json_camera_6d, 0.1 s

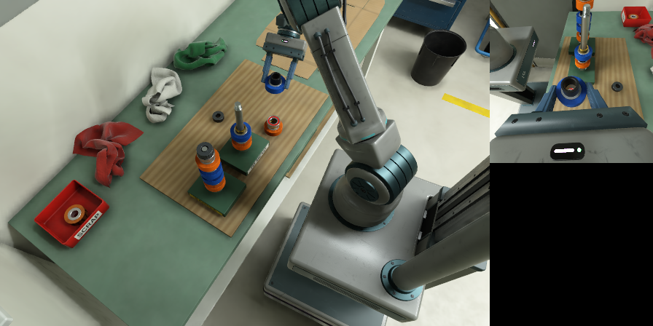R 86 -229 921, -26 94 22, -92 -31 23, 56. Base. Camera 1693, -6 -49 -87
{"arm": {"position": [0.086, -0.229, 0.921], "rotation": [-0.288, 0.144, -0.947, -0.922, -0.309, 0.233], "gripper": 0.056}, "base": [0.000, 0.000, 0.000]}

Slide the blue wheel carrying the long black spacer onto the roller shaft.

{"arm": {"position": [0.062, -0.228, 0.870], "rotation": [-0.286, 0.139, -0.948, -0.922, -0.309, 0.233], "gripper": 0.046}, "base": [0.000, 0.000, 0.000]}
